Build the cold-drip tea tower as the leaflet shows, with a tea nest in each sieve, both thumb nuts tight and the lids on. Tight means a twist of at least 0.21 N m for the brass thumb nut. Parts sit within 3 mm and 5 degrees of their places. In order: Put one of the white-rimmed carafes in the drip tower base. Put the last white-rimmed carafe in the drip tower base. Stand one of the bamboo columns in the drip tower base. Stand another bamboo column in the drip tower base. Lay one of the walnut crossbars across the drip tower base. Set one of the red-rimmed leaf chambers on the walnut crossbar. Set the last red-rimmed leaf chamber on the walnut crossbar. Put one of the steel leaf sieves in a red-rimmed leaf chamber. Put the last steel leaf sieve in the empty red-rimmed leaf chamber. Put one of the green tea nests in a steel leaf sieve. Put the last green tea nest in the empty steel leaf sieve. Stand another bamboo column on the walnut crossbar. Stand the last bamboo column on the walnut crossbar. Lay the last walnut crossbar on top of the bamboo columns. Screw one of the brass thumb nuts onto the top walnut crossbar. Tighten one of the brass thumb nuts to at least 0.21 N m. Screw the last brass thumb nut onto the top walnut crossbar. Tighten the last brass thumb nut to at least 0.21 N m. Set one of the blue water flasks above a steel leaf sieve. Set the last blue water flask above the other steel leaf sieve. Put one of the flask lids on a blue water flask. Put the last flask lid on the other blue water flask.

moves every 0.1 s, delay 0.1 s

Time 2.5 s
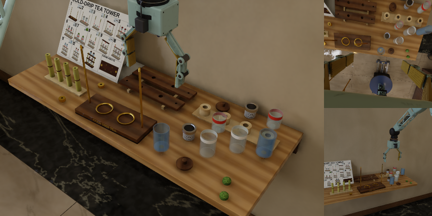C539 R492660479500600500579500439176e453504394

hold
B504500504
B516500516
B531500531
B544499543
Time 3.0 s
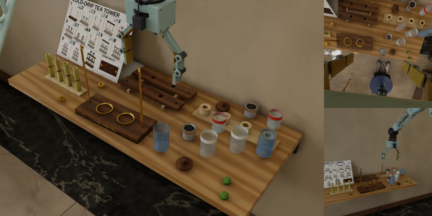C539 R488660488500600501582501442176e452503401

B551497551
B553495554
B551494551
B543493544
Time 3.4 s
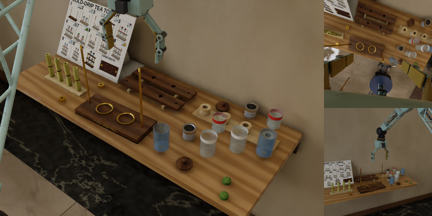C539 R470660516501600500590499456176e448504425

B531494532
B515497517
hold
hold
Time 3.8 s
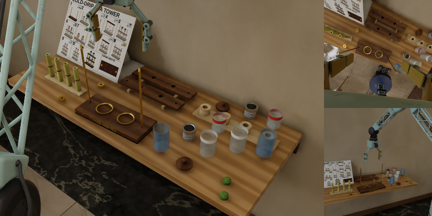C539 R463660526501600499592499461176e446504434

hold
hold
hold
hold
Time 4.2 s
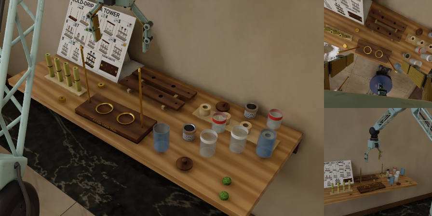C539 R463660525500600500592500461176e447504433

R500499500
R502494499
R505489496500501500500
R517486489
R529487481500502500486
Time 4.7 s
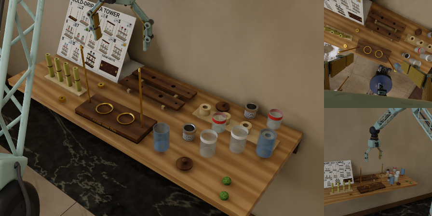C539 R464658525500600500592500461176e447503432

R540494474500503500500
R544501471499503500471
R546506471499503500500
R545509471499503500468
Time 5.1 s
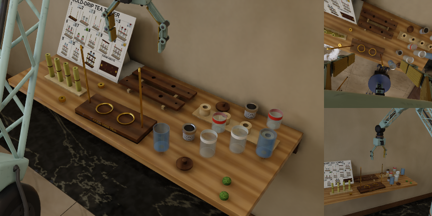C539 R482655513500600501590501457156e458497423

R545511470499503499500
R545512471499503499480
R544514471499503499500
R544516471499503499478
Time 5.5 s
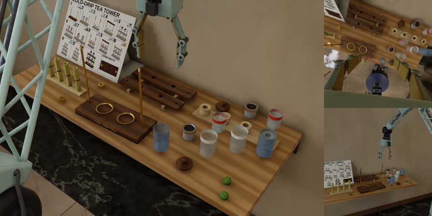C539 R501660500499600501588501453117e469497418

R543519471499502498500
R542522473499502498478
R539526474499503498500
R538530475499503499489
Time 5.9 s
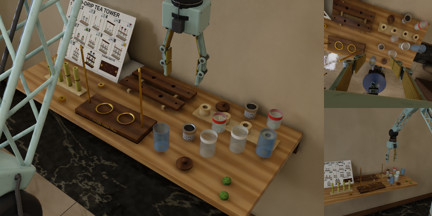C539 R520669488499600500587501450086e481500416

R535535478500503499500
R531540480500503498500
R524545484500503498500
R518547487500503498500
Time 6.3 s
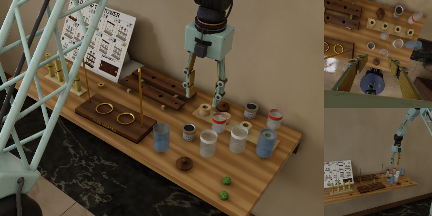C539 R533682480498600500585502447081e491506418

R513548492
R507543496500502498500
R502532499
R500520500
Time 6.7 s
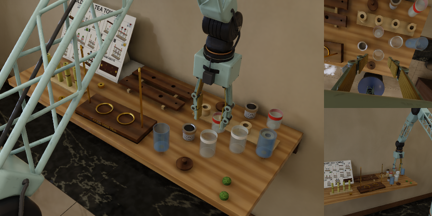C539 R539704475499600500582501443081e503520426

R499508500
hold
R500500500
R500500500
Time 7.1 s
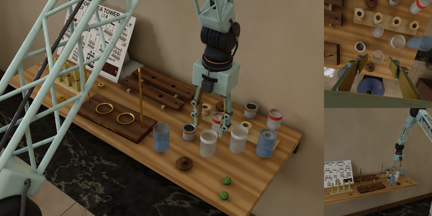C539 R539707475500600500582500443081e503521427

R500501500
R499504500
R499509500500501500500
R500515500
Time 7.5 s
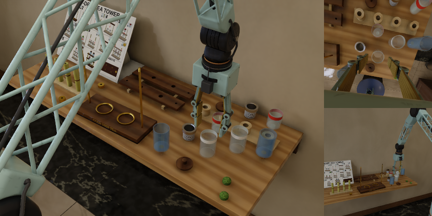C539 R539708475500600500582500443081e503522427

R500520500
R500522500
R500520500
R500513500
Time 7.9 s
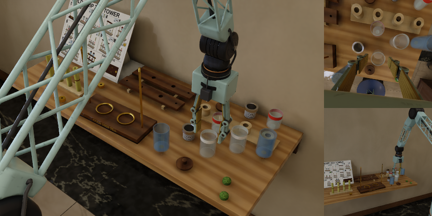C539 R539716475500600500582500443081e506527431

R500509500
hold
hold
hold
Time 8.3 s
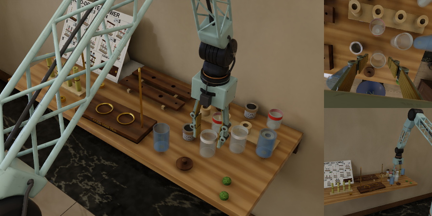C539 R539720475500600500582500443081e507530432

R500500500500500500467
hold
hold
hold
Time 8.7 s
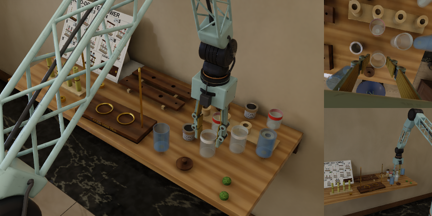C539 R539720475500600500582500443061e507530432

hold
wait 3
R500494500
R500486500
R499472501
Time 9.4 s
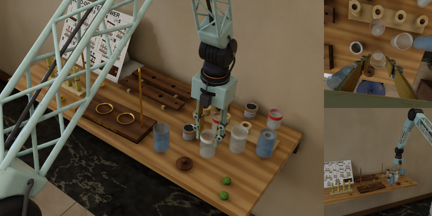C539 R539719475500600500582500443057e506528431

R498460502
R495452505
R493449508
R489450513
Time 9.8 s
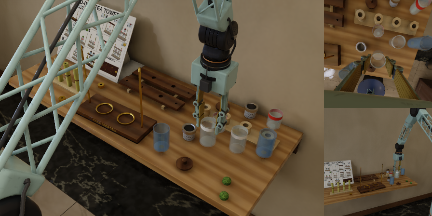C539 R538704476501600501582500443057e501519426

R485451517
R481455522
R478459526
R474464530
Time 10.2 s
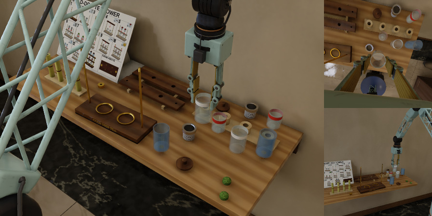C539 R532683483501600500582500442057e490507420

R471467533
R469473535
R467476536
R465478536
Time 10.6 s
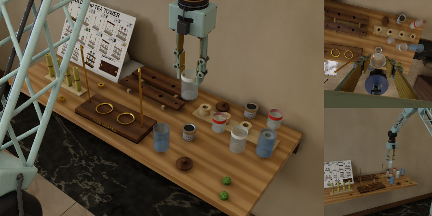C539 R518667499501600499582499443057e476503422

R464478534
R462478531
R460478528
R457478523
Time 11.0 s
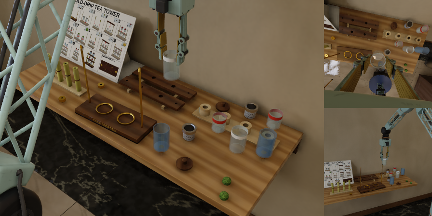C539 R502658513501600499582499443057e465502426

R455479517
R454480507
R454484499
R459498494
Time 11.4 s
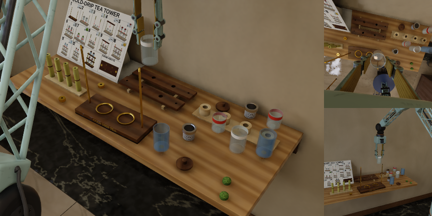C539 R485650519501600500582499443057e457499425

R465515493
R473533494
R479544495
R485551497
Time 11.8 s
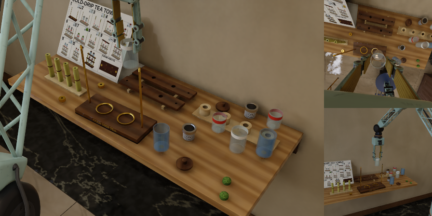C539 R469655516501600500582499443057e449498425

R490553497
R494552497
R495553498
R496552499
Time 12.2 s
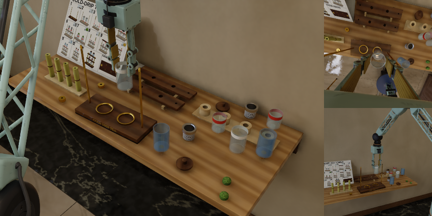C539 R464678515500600499582499443057e449507436

R497552499
R499549500
R499543500
R500530500
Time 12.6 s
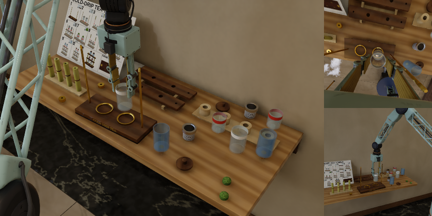C539 R463700515500600499582500443056e451520448

R500517500
R500507499
hold
hold
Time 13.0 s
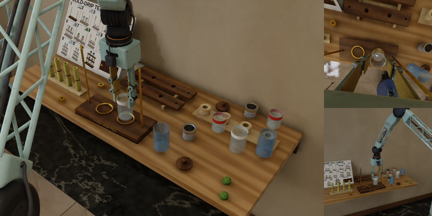C539 R463710515500600500582500443056e451526453

hold
R500503499
R500506499
R500507500
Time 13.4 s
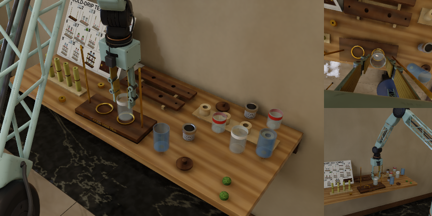C539 R463710515500600500582500443057e451526453

R500506500
R500506500
R500506500
hold
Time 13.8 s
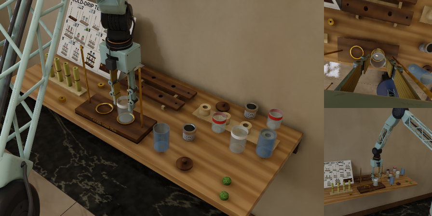C539 R463713515500600500582500443056e452528454

R500501500
hold
hold
R499500500500500500516
hold
